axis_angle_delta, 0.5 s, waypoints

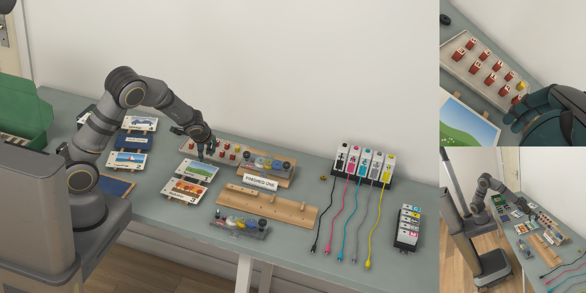R 483 -213 93, 0 0 -100, 98 -22 0, 32, tips 13 17 105, 20 62 105, 5 62 105. Base. Camera -949 -703 1166, 79 24 -56, 34 -94 7

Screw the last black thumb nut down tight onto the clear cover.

position: 14.9 13.7 -0.7; rotation: -0.01 -0.02 1.00 7.7; gripper: 3.2; thumb: 0.0 -0.1 0.0; index: 0.0 0.0 0.0; middle: 0.0 0.0 0.0
base: 0.0 0.0 0.0
